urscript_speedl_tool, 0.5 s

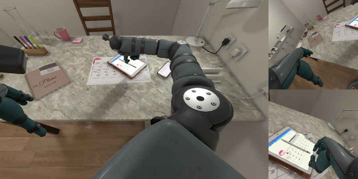R -24 423 503, -2 99 11, 64 -7 76, 6, tips 17 32 106, 18 62 108, 6 43 74, -10 40 66, -21 39 59. L -255 237 82, 0 100 0, 71 0 -70, 96, tips 15 12 123, 21 -106 124, 4 -106 125, -13 -107 122, -28 -104 102. Camera 520, 0 84 55, 100 0 0

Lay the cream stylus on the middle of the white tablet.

halt
